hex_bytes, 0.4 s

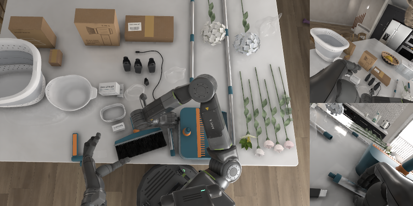R 78 1232 282, 15 98 11, 98 -16 7, 28, tips 15 26 124, 21 68 126, 4 68 125, -13 69 121, -28 69 109. L -123 787 85, 54 50 68, 79 -4 -61, 96, tips 15 12 123, 21 -106 124, 4 -106 125, -13 -107 122, -28 -104 102. Camera 2171, 1 96 28, 100 -1 0

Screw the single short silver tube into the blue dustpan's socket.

7477FE7EE800800800B57800800800800800800800800800800800800800800800800800801800800800000800800800800800800800800800800800800800800800
